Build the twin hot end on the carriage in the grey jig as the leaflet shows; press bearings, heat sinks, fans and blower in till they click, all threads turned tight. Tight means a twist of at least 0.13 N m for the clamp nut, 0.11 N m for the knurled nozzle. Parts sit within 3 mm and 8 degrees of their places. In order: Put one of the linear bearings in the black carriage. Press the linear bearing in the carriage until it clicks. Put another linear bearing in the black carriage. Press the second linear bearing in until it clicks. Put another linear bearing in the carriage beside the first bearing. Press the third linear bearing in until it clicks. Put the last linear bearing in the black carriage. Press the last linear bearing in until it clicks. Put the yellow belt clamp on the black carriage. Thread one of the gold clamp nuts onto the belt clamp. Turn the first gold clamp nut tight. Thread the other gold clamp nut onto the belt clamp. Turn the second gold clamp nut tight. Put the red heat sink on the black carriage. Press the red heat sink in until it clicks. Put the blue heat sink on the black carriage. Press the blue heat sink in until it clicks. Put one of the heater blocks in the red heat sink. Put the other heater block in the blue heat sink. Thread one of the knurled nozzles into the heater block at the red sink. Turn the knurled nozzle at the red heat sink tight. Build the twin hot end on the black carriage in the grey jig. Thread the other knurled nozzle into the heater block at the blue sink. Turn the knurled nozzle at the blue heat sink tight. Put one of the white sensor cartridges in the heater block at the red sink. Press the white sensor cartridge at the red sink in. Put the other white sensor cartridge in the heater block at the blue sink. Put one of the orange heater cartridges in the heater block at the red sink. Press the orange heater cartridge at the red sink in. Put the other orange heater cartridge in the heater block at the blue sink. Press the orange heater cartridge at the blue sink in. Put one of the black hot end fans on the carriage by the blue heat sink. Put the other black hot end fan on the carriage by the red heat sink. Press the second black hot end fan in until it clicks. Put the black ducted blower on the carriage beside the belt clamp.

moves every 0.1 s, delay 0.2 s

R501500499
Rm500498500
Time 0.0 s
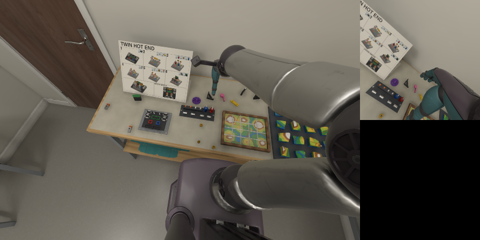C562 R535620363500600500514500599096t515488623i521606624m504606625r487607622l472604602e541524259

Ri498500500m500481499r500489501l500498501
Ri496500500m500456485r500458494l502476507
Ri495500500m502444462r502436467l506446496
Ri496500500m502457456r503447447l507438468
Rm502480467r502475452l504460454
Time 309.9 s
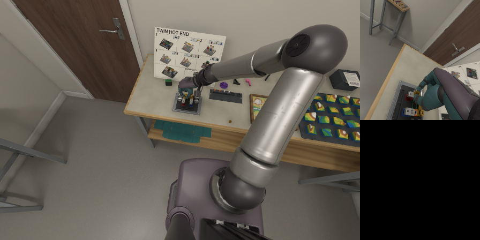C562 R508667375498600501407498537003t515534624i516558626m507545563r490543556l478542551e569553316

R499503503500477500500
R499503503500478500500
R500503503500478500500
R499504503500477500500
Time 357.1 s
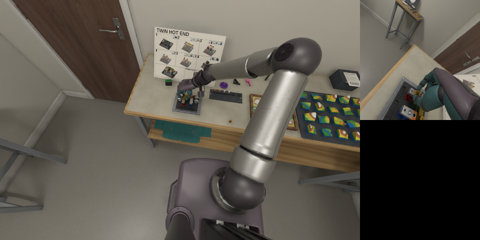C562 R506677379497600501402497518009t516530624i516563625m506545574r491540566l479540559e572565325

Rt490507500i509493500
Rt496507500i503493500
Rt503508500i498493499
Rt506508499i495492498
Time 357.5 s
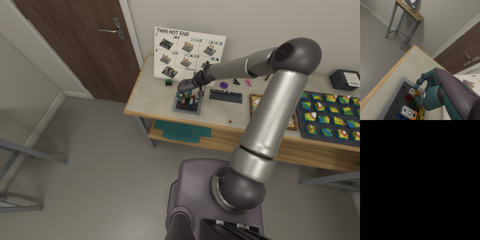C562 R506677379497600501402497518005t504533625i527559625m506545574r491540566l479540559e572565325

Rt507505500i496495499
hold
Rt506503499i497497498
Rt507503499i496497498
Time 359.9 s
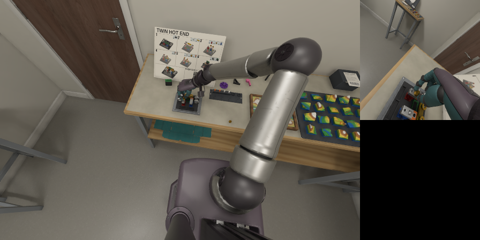C562 R506677379497600501402497518000t505538624i525554625m506545574r491540566l479540559e572565325

Rt509504498i495497498
Rt509504498i495496498
Rt509505498i496495498
Rt508506498
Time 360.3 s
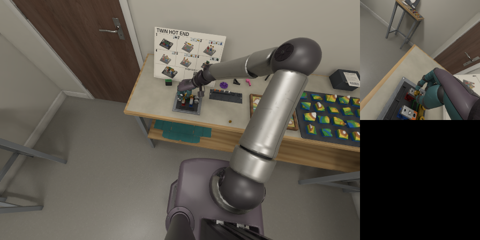C562 R506677379497600501402497518002t509535624i520558625m506545574r491540566l479540559e572565325

Rt507507498
Rt504498500i499503500
Rt502496500i498505500
Rt500496500i500505500
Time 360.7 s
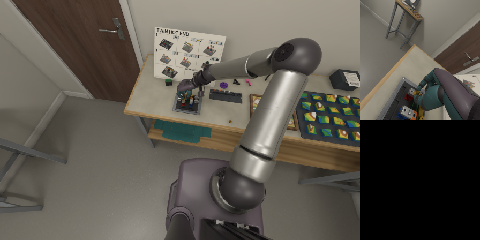C562 R506677379497600501402497518004t515533624i516559625m506545574r491540566l479540559e572565325

Rt494498500i505503500
Rt489502500i510499500
Rt487505500i512495500
Rt491507500i508493500
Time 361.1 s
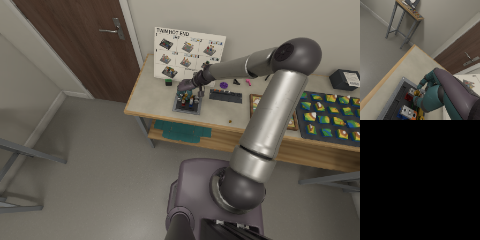C562 R506677379497600501402497518010t513529624i518564625m506545574r491540566l479540559e572565325

Rt498507500i502493500
Rt504508500i497492499
Rt507508499i495492498
Rt506505500i496495499
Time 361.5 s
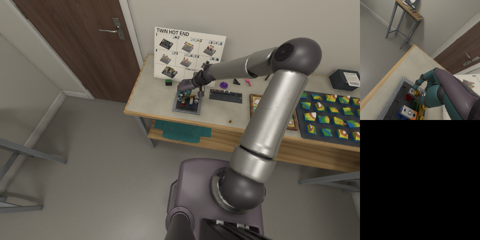C562 R506677379497600501402497518000t503536625i528556625m506545574r491540566l479540559e572565325

Rt506504499
Rt507503499i497497498
Ri496497498
Rt509503499i496497498
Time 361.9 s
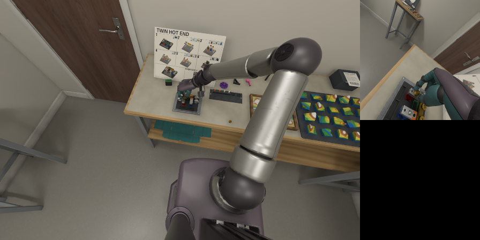C562 R506677379497600501402497518000t506538625i524555626m506545574r491540566l479540559e572565325

Rt509504498i495496498
Rt510505498i496496498
Ri496495498
Rt507507498
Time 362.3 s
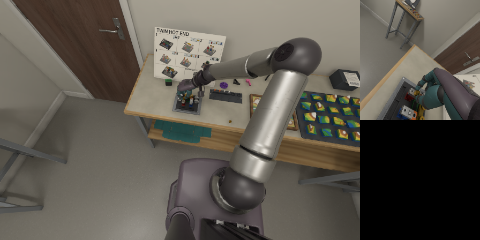C562 R506677379497600501402497518002t509535625i520558626m506545574r491540566l479540559e572565325

Rt503499500i498501500
Rt502496500i499504500
Rt501496500i499505500
Rt497497500i503504500
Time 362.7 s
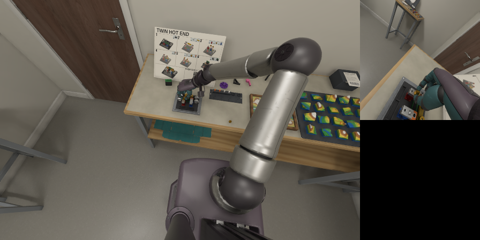C562 R506677379497600501402497518004t515533625i516559626m506545574r491540566l479540559e572565325

Rt491500500i508500500
Rt488504500i512496500
Rt489506500i511494500
Rt495507500i505493500
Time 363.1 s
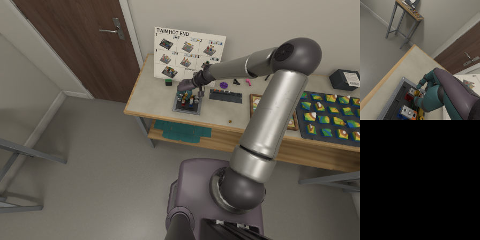C562 R506677379497600501402497518010t510529625i521563626m506545574r491540566l479540559e572565325

Rt502508500i499493499
Rt506509499i495492498
Rt507506499
Rt506504499
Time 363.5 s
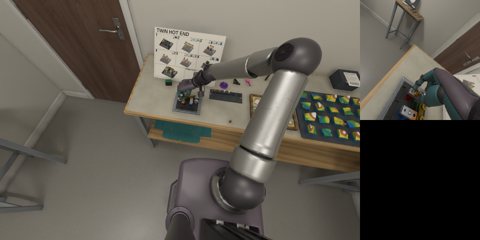C562 R506677379497600501402497518000t504537625i527555625m506545574r491540566l479540559e572565325

R500500499t506503499i497496498
Rt507503499i496497498
Rt508503499i495497498
Rt509504499i495497499
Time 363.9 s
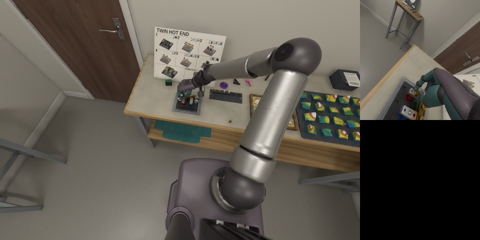C562 R506677379497600501402497518000t506537624i525555625m506545574r491540566l479540559e572565325

Rt509505498i495496498
Rt509506498i496495498
Rt508507498
Rt505500500i498501500
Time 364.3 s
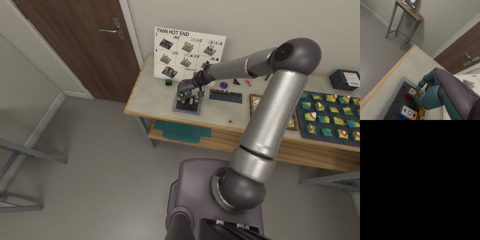C562 R506677379497600501402497518003t510534625i519558626m506545574r491540566l479540559e572565325

Rt503498500i499504500
Rt502496500i499505500
Rt499497500i501504500
Rt494499500i506502500
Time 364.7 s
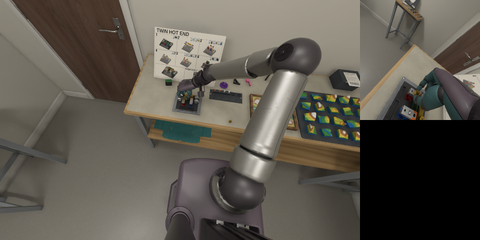C562 R506677379497600501402497518007t515532625i515561625m506545574r491540566l479540559e572565325

Rt489503500i511498500
Rt488506500i512494500
Rt492507500i507493500
Rt499507499i501493499
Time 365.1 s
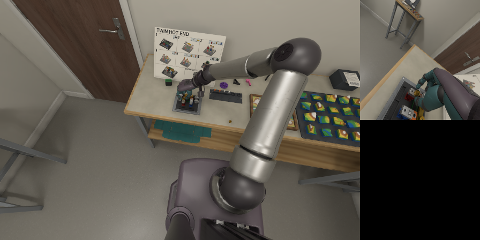C562 R506677379497600501402497518009t510530625i521563625m506545574r491540566l479540559e572565325

Rt505508499i496492498
Rt507508499i495492498
Rt506504500i496496499
Rt506503500
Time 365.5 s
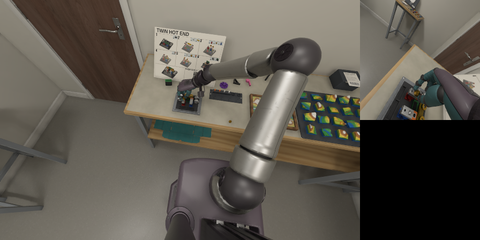C562 R506678379497600501402497518000t505538624i526554625m506545574r491540566l479540559e572565325

Rt507503499i497497498
Rt508503499i497497499
Rt509504498i496497498
Rt509504498i495496498
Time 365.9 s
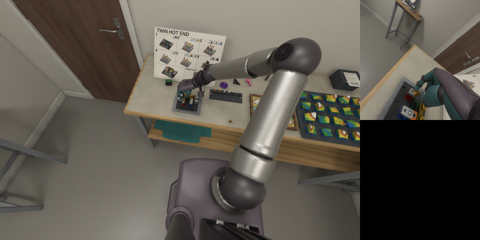C562 R506677379497600501402497518000t506537625i523556625m506545574r491540566l479540559e572565325

Rt509505498i495496498
Rt509506498
hold
Rt504499500i499502500
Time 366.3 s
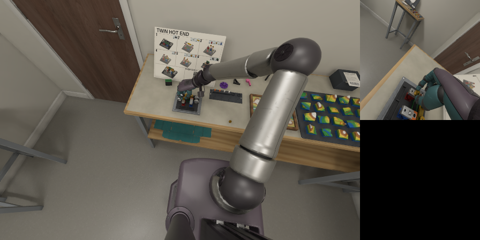C562 R506678379497600501402497518004t512533624i517558625m506545574r491540566l479540559e572565325

Rt503496500i499505500
Rt500496500i499505500
Rt496497500i504503500
Rt490501500i509499500
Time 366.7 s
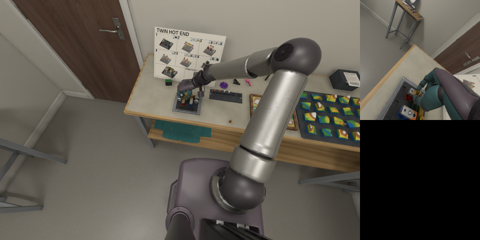C562 R506678379497600501402497518006t516532624i516560625m506545574r491540566l479540559e572565325

Rt487505500i512495500
Rt490507500i509494500
Rt496507500i503494500
Rt503508500i498493499
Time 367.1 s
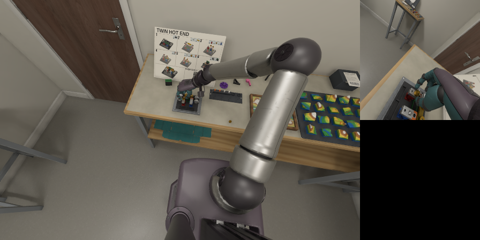C562 R506677379497600501402497518008t507530625i524562625m506545574r491540566l479540559e572565325

Rt506508499i495492498
Rt507505500
Ri497496499
Rt506503499i497497498
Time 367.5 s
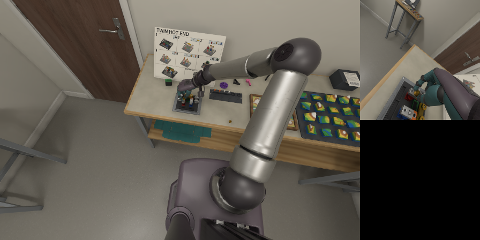C562 R506677379497600501402497518000t505538625i525554625m506545574r491540566l479540559e572565325

Rt507503498i496497498
Rt509503498i496497498
Ri495497498
Rt509505499
Rt508506498i496495498
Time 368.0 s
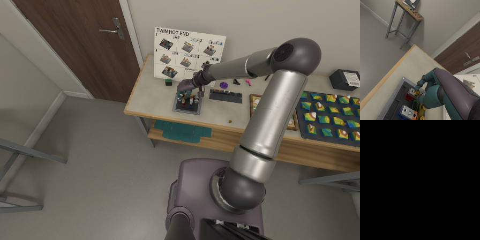C562 R506678379497600501402497518000t507536624i522557625m506545574r491540566l479540559e572565325

Rt508507498
Rt505500500i498501500
Rt503497500i499504500
Rt502496500i499505500
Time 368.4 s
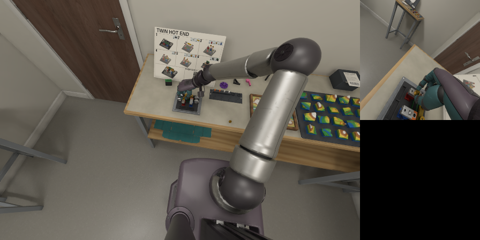C562 R506678379497600501402497518004t512533624i517559625m506545574r491540566l479540559e572565325

Rt498497500i502504500
Rt492499500i507501500
Rt488503500i511497500
Rt488506500i511494500
